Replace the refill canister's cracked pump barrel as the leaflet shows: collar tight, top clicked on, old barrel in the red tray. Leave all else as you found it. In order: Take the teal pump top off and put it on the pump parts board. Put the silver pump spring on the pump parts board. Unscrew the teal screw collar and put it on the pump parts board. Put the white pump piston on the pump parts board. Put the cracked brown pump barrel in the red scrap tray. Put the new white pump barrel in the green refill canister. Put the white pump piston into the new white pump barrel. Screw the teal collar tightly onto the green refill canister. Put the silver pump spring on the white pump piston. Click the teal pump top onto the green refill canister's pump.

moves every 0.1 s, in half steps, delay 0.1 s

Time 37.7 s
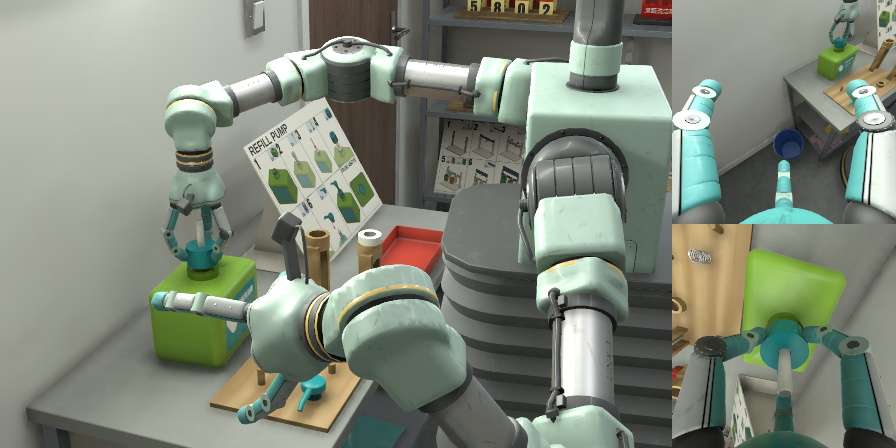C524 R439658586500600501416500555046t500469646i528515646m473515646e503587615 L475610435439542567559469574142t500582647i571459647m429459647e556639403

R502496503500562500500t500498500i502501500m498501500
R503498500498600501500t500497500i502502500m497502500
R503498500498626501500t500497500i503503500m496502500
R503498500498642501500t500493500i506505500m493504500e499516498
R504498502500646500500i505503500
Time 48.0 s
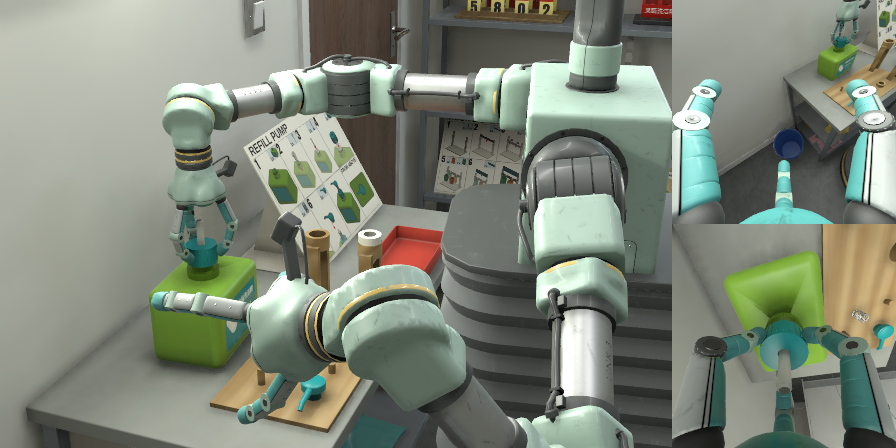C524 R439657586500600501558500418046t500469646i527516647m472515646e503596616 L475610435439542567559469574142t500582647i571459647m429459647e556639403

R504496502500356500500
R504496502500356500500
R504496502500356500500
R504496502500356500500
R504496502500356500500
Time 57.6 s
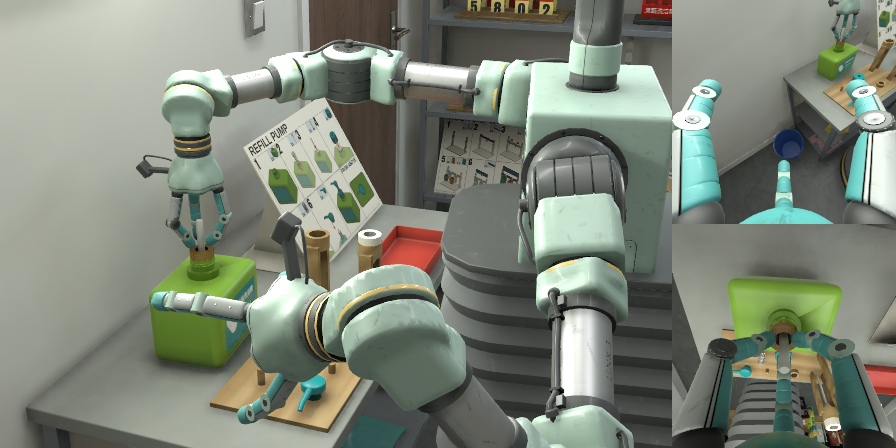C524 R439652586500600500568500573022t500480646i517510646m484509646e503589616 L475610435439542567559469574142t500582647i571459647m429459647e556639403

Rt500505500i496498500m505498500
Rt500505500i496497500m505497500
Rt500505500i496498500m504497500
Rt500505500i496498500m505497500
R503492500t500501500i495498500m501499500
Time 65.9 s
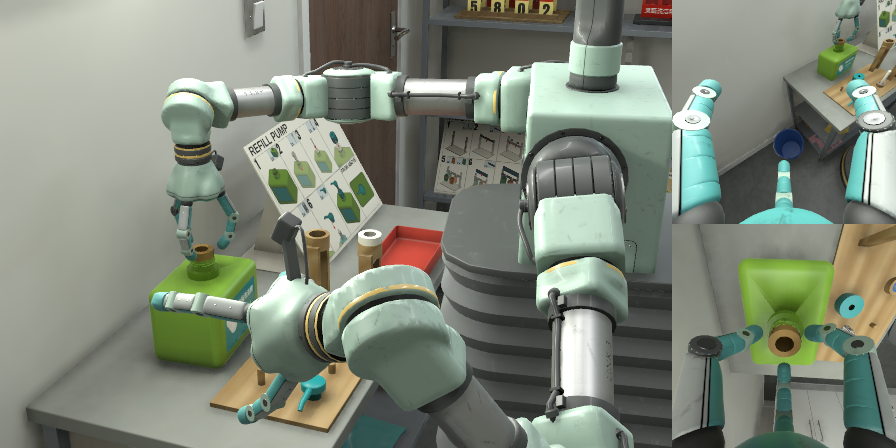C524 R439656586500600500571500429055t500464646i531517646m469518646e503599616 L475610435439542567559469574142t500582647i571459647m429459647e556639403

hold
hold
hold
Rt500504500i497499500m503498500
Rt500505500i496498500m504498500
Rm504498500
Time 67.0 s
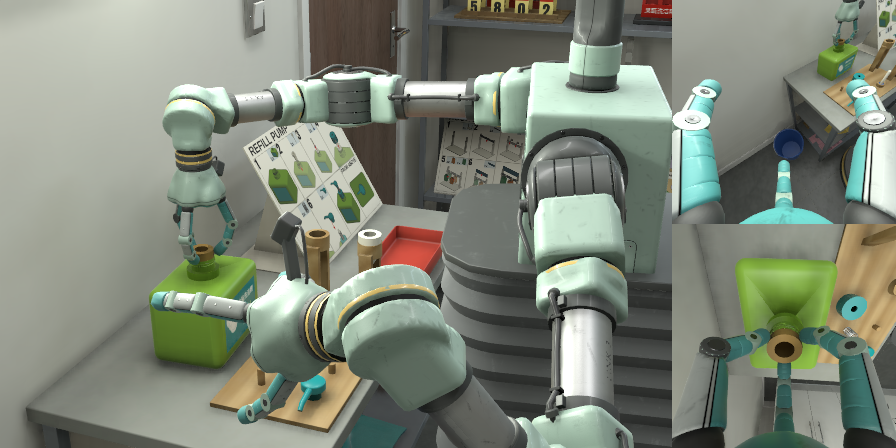C524 R439658586500600500571500429039t500474646i525514646m476515646e503600617 L475610435439542567559469574142t500582647i571459647m429459647e556639403

R503492500t500499500i496498500m499500500
R503468500t500502499i497499499m503497499
R503438500t500507497i492496497m509494496
R504400502t500511496i490494495m513493494
R504374502t500508497i492495497m510495496e493426480
R504360502
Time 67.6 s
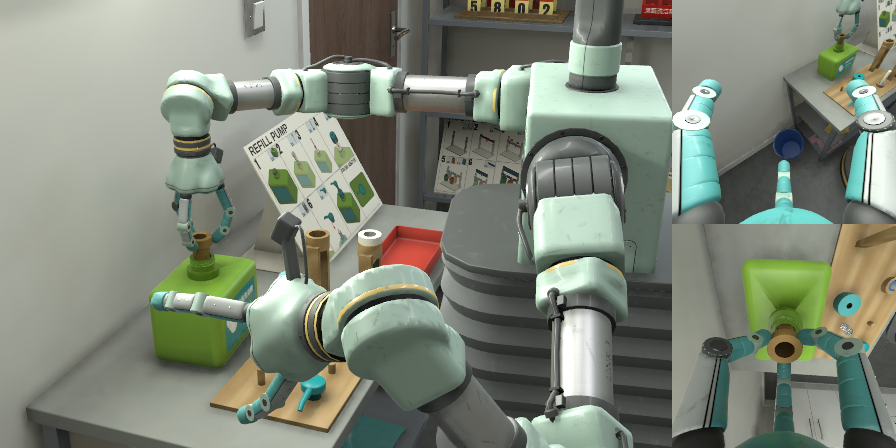C524 R439649586500600500571500429035t500476646i522513646m477514646e503595617 L475610435439542567559469574142t500582647i571459647m429459647e556639403

R504356499m509494497
R504364502t500508497i491495496
R509378506500504500500m510493496
R527410522500516500500i490495496
R549442541497530500500
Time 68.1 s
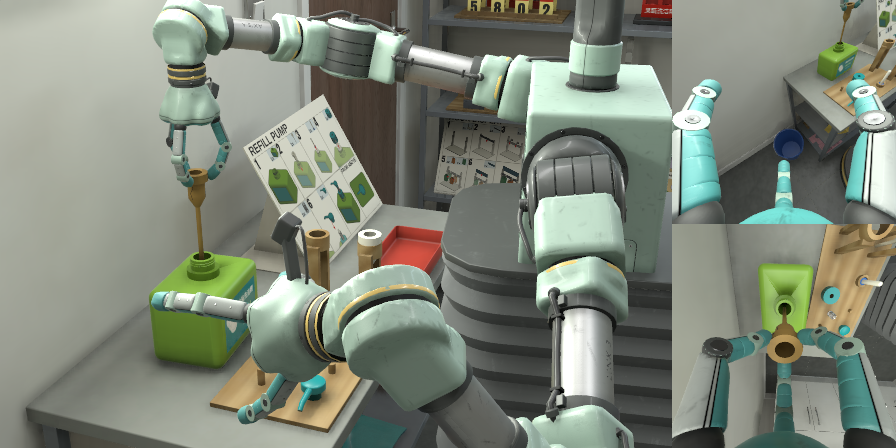C524 R439621586500600500571500429035t500476646i522513646m477514646e504576612 L475610435438542567559469574142t500582647i571459647m429459647e556639403

R574476567494546499500t500509497m511493495
R593496585488556501500i490494496
R605506596484562502500t500510496i489493495m513492494
R609510598481562502500i488493495
R611508597476564501500e587572635
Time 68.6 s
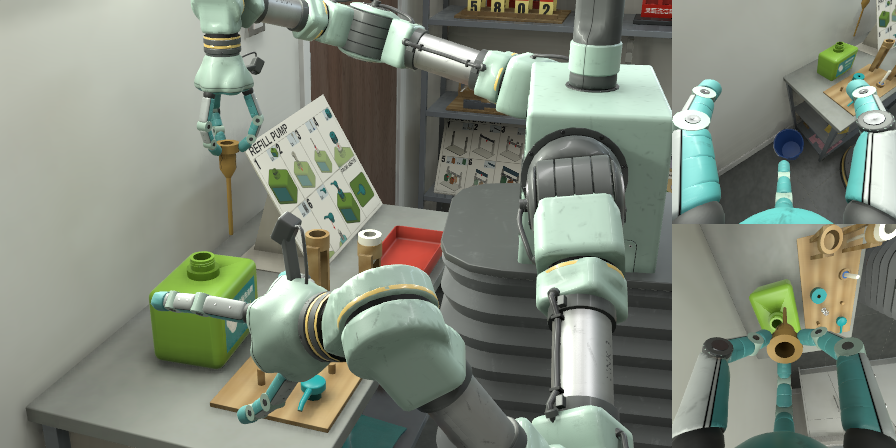C524 R453614598498600495545497411035t500476646i522513646m477513646e513576635 L475610435439542567559469574142t500582647i571459647m429459647e556639403

R611510597472564499500
R612510598468564497500
R611510599465562494500
R612508601462562493500
R611510599460560490500
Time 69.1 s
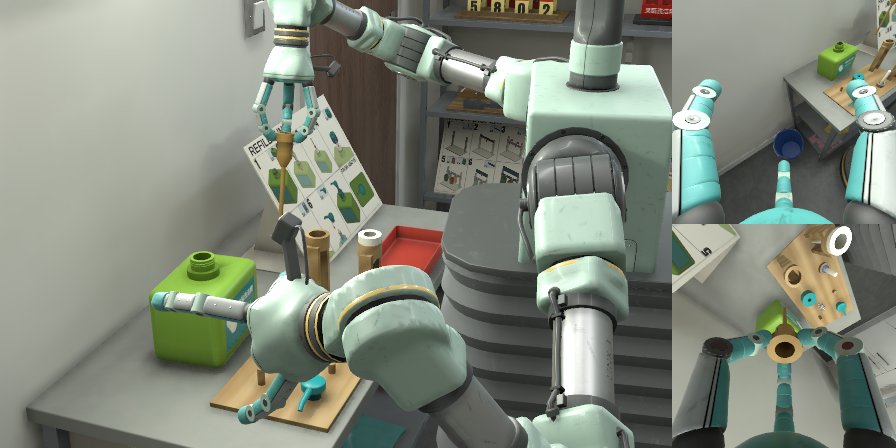C524 R477616618491597477500477403035t500476646i522513646m478514646e536592663 L475610435439542567559469574142t500582647i571459647m429459647e556639403

R609518598459560489500
R605530596458558484500
R601550589458556481500
R595566586459554479500
R592576581460552477500
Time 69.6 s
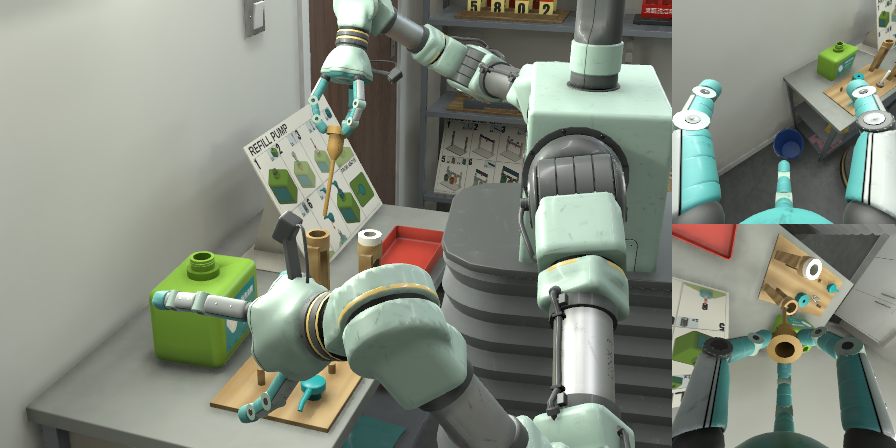C524 R499622638484587454457452424035t500476646i522513646m478514646e568605677 L475610435439542567559469574142t500582647i571459647m429459647e556639403

R589576578462550476500
R590576575464548472500
R590578575466548468500
R589578578469548466500e571398494
R586578577471548465500
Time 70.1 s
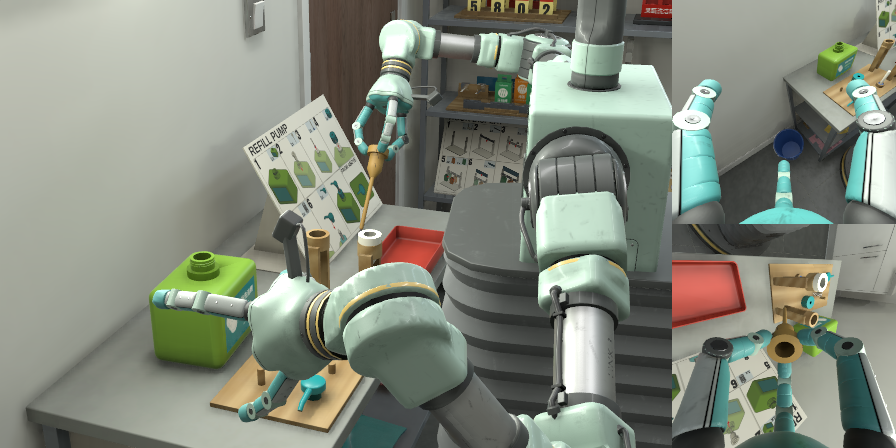C524 R518638654479575438425447461035t500476646i522513646m478514646e600596680 L475610435439542567560469574142t500582647i571459647m429459647e556639403

R575578566476542465500
R561580551483536468500
R540574530490524477500
R521562514
R507540502
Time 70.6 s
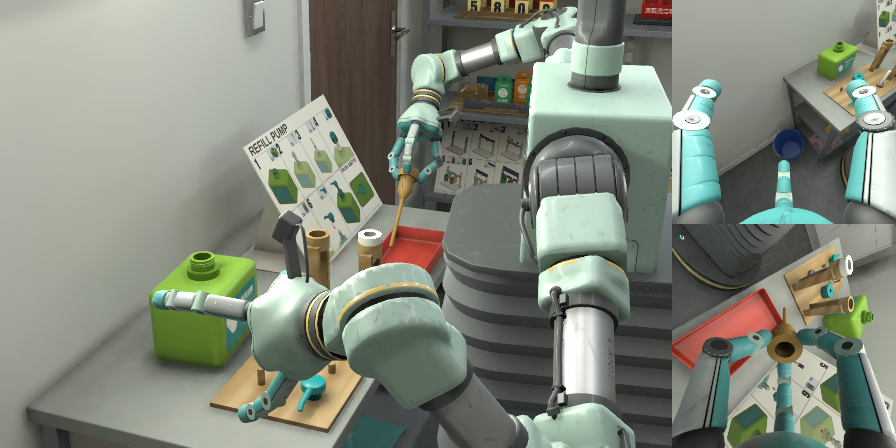C524 R533655668476570433407463494035t500476646i522513646m478514646e605587679 L475610435438542567559469574142t500582647i571459647m429459647e556639403

hold
hold
hold
hold
hold
Rm512491495
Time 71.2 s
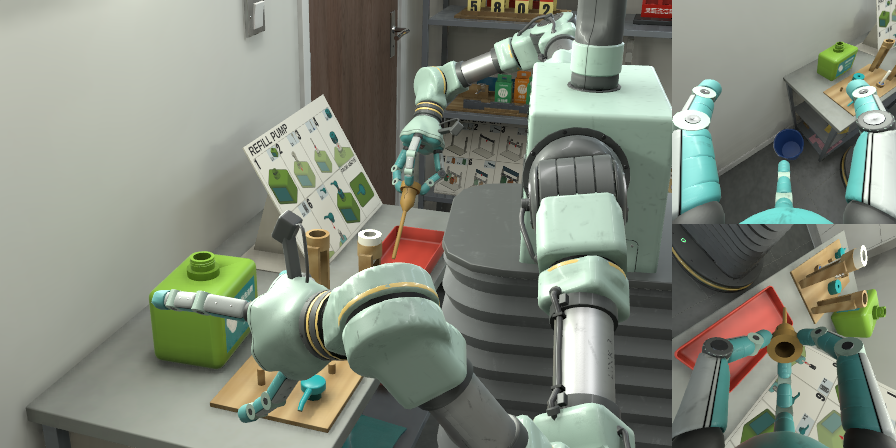C524 R533660668476570433407465496035t500476646i522513646m478514646e605590679 L475610435438542567559469574142t500582647i571459647m429459647e556639403

R500496497
hold
hold
R502498496
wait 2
R503518500
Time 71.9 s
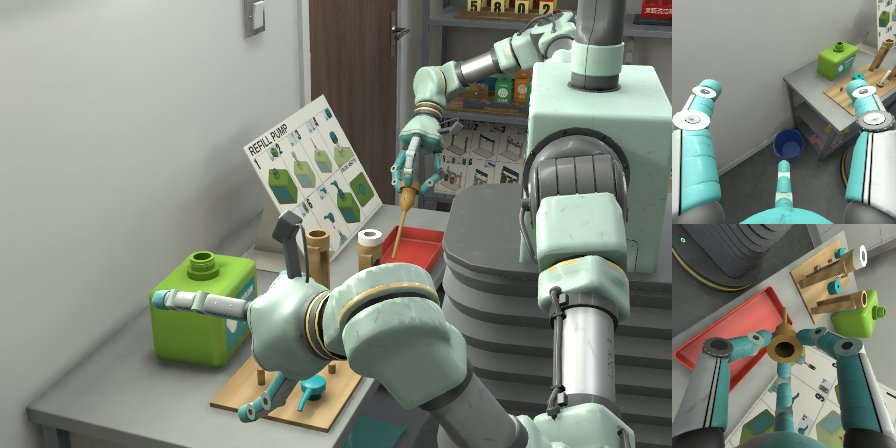C524 R533660668476570433407464496035t500476646i522513646m477513646e605590679 L475610435438542567559469574142t500582647i571459647m429459647e556639403

R503538500498500501500t500509497i490495496m511492496
R503556500t500508497i491495496m510493496
R503560500t500507497m509493496
R506560508i492496497
R509558516i493496497m508494496
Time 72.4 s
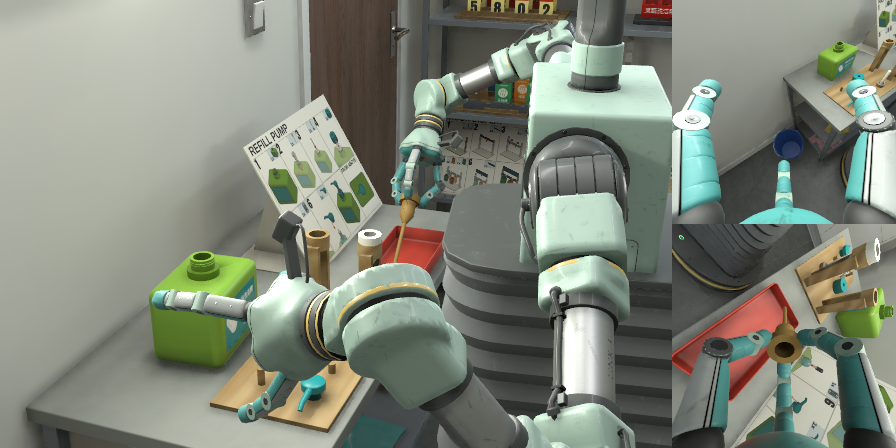C524 R533668668476569432407464496035t500476646i522513646m477513646e603595680 L475610435439542567559469574142t500582647i571459647m429459647e556639403

R512556526t500507498m508495497
R514554532i494496498
R513558533
R512560529i495497499
R509560526
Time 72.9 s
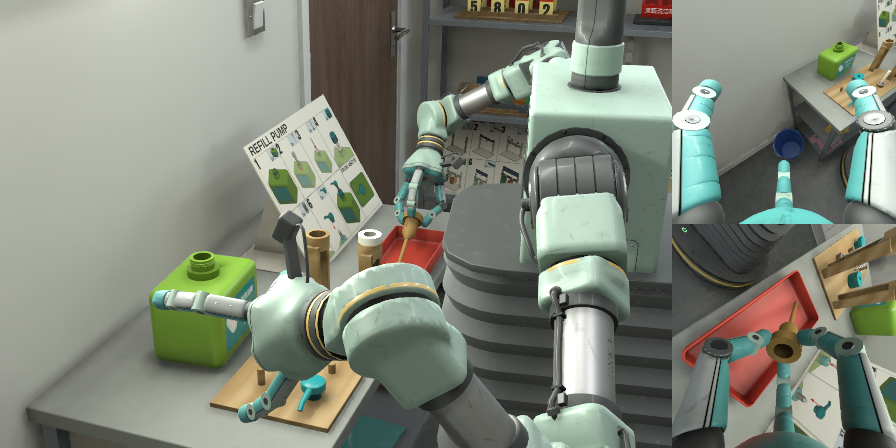C524 R535681673476569432407464496036t500475647i522512645m476513647e600605679 L475610435438542567559469574142t500582647i571459647m429459647e556639403

R509556518t500505498i495498499m507495497
R505548514m508495497
R504540509i497499499m506495497
R504526505i498500499
hold
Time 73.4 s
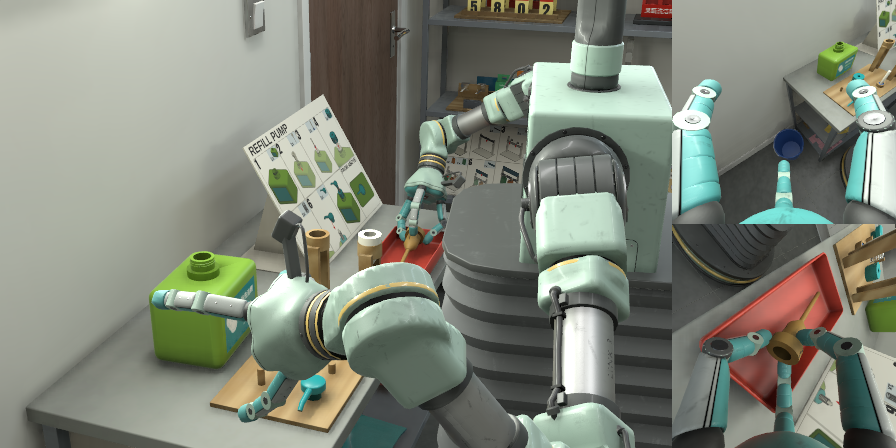C524 R537693677476569432407464496035t500475646i522512646m477514647e596615678 L475610435438542567559469574142t500582647i571459647m429459647e556639403

Ri497499499m505496498
Ri496498499m506495498
Rt500505498i495497498m507495497
Rt500504499i496498499m506496498
R503498500t500502499i499499499m502498499
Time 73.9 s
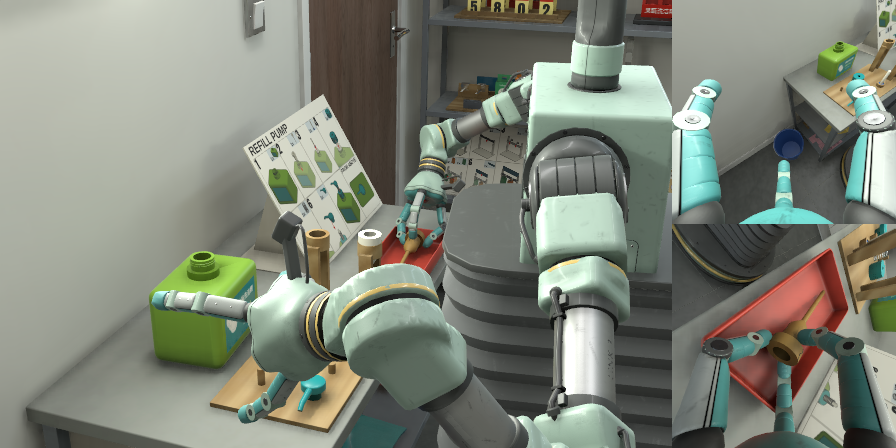C524 R537694677476569432407464496036t500476646i523513645m476514647e596617678 L475610435439542567559469574142t500582647i571459647m429459647e556639403

Rt500499500i501500500m499500500
R503496500t500498500i502501500m498501500
R503490500t500497500i503502501m497501500
R503470500t500496500i504503501m496502500
R502448499t500487500i510506501m490505500
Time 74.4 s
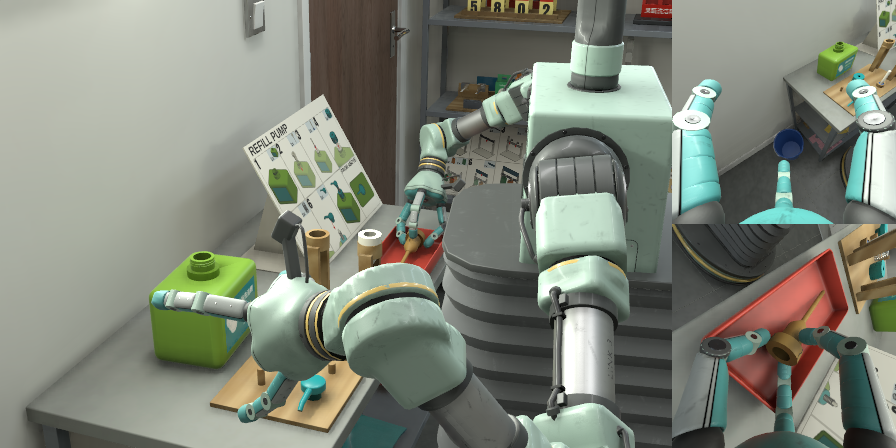C524 R537694678476569432407464496041t500473647i525514646m474515647e596616678 L475610435439542567559469574142t500582647i571459647m429459647e556639403

R497424492502496506500t500489500i508505501m492505500
R488414484504488512500m494503500
R467418467513478520500m499501500
R446432448518468527500
R428444429529458531500i501500500
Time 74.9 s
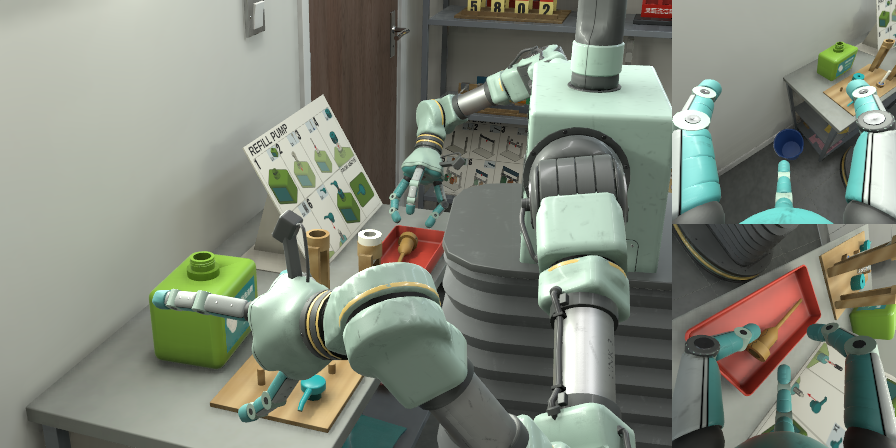C524 R533679675476571433410458487062t500461647i533519647m466520647e600606679 L475610435438542567559469574142t500582647i571459647m429459647e556639403

R419448416534452532500
R417446407543448530500
R422444401546444528500
R431444399551442524500
R443446398552442518500
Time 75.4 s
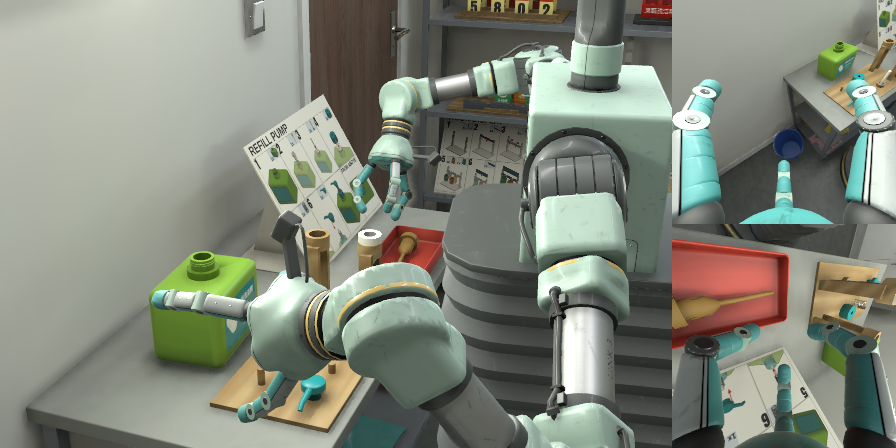C524 R517668657483583448434451444062t500461647i534519647m466520647e597605680 L475610435438542567559469574142t500582647i571459647m429459647e556639403

R454448397552442516500
R465448394551440511500
R478448389548438507500
R486446382545434503500
R498446378543432500500
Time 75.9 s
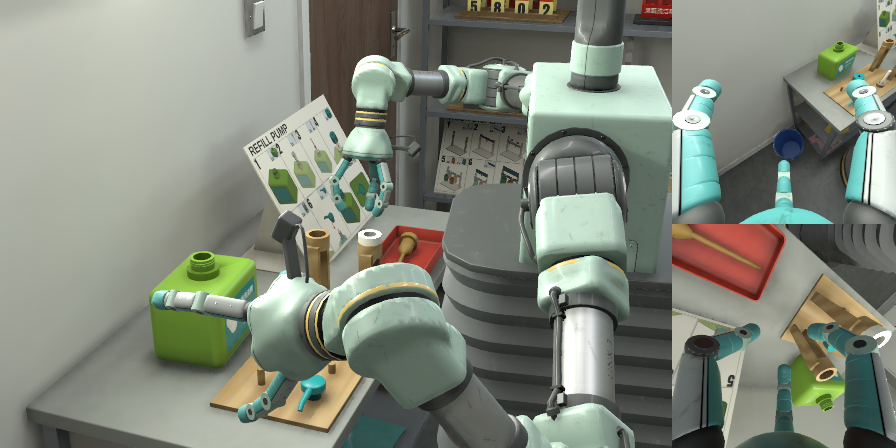C524 R508658634492597476472475407062t500461647i534519647m466520647e579613678 L475610435438542567559469574142t500582647i571459647m429459647e556639403

R506448375537432499500
R515450378530434497500
R520456384522438496500
R521470406513448498500
R518490428506458498500
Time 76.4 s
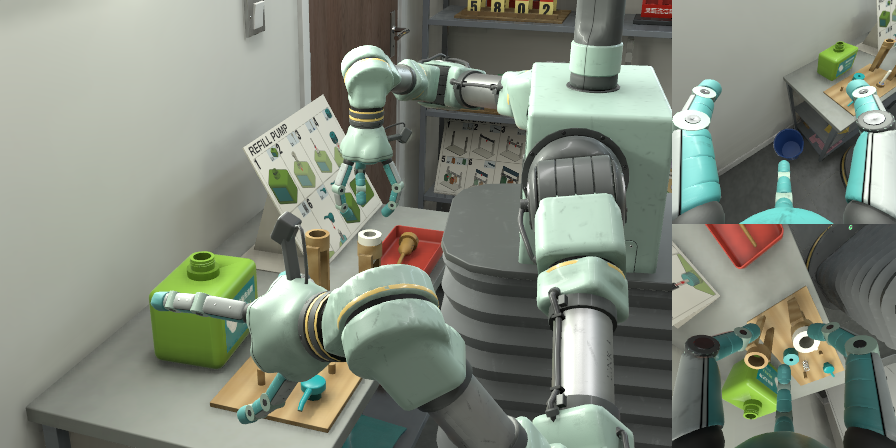C524 R509648609499600498520499402062t500461647i534519647m466520647e548609669 L475610435438542567559469574142t500582647i571459647m429459647e556639403

R511516459502474499500
R507532482
R505530496
hold
hold
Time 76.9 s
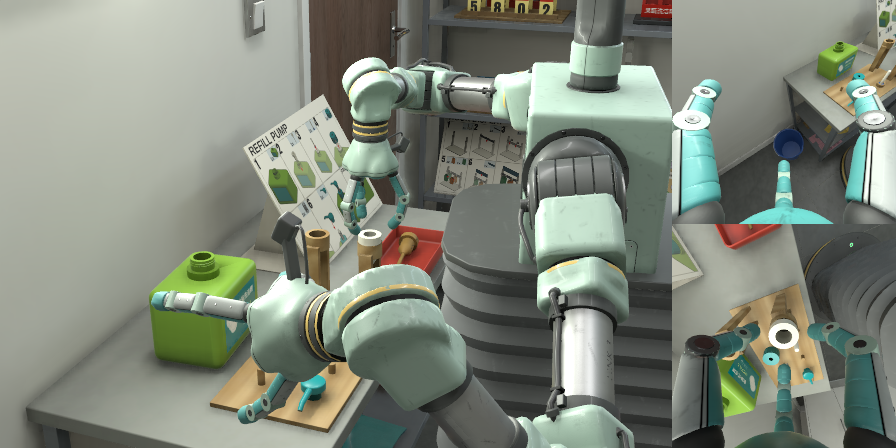C524 R511652602500600500534500406062t500461647i534519647m466520647e539610664 L475610435439542567559469574142t500582647i571459647m429459647e556639403

hold
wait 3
R501500504
hold
hold
R504498502
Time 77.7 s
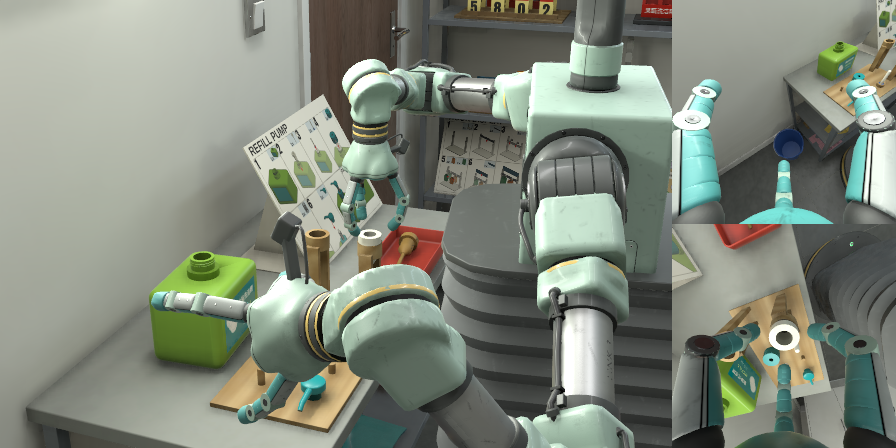C524 R511652602500600500534500406062t500461647i534519647m466520647e540610664 L475610435439542567559469574142t500582647i571459647m429459647e556639403

hold
hold
R503512500t500503500i498499500m502498500
R503526500t500504499i495497499m505497499
R503534500t500503500i498499500m502498500
R501530502t500503499i496498499m504498499
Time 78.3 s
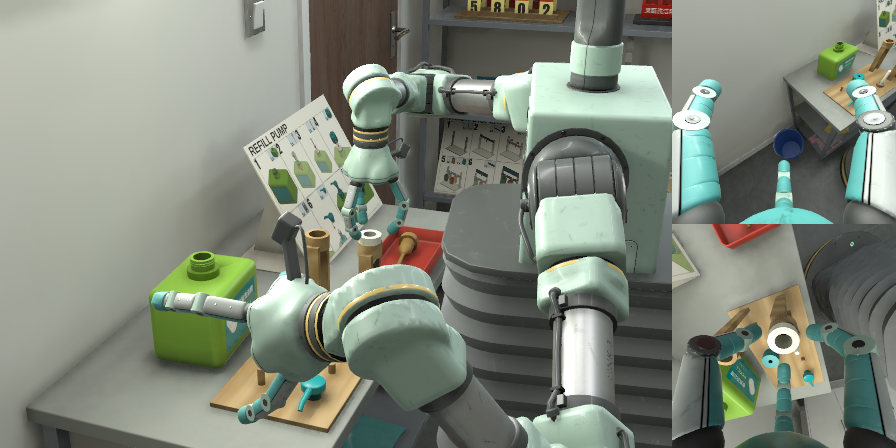C524 R511655602500600500534500406056t500464646i531518646m469518646e540611664 L475610435439542567559469574142t500582647i571459647m429459647e556639403

R501518502t500500501i501501500m499500500
Rt500499500
hold
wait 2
Rt500504500i497498500m503498500
Ri496498500m504498500
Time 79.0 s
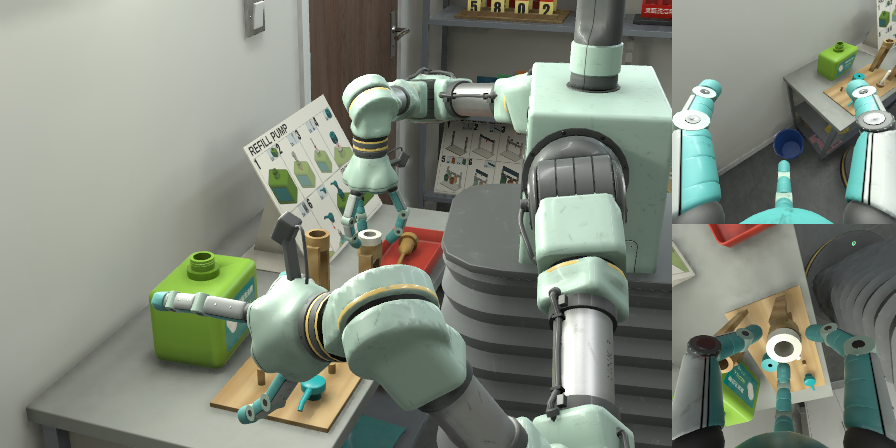C524 R511658602500600500534500406056t500464646i531518646m469518646e541614664 L475610435438542567559469574142t500582647i571459647m429459647e556639403

Rt500504500
Rt500504500i496498500m504498500
Rt500504500i496498500m504498500
Rt500504500m504498500
Rt500504500i497498500m504498500
